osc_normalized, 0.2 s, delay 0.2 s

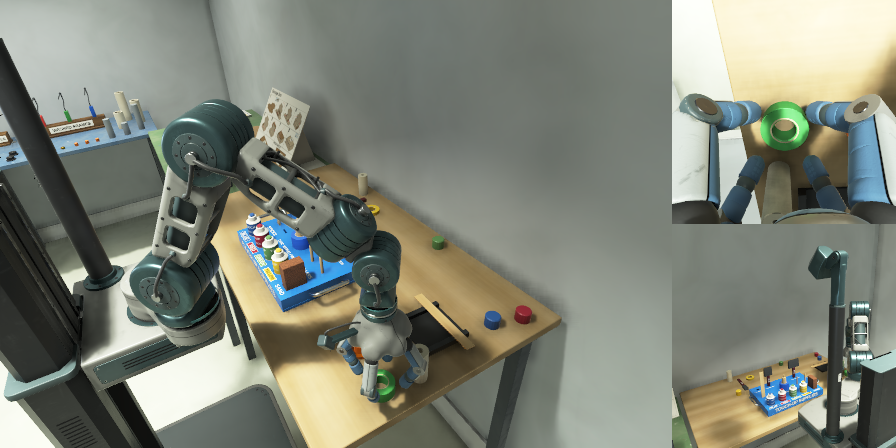R 380 -372 49, 0 0 -100, 76 66 0, 68, tips 0 -44 157, 43 0 158, 0 43 158, -44 0 157. Base. Camera 132 -776 676, 35 77 -53, 88 -46 -8

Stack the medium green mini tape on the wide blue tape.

[-0.004, -0.003, -0.043, 0.000, 0.000, 0.000, 0.15, 0.000, 0.000, 0.000, 0.000, 0.000, 0.000, 0.000, 0.000, 0.000, 0.000, 0.000, 0.000, 0.000, 0.000, 0.000]
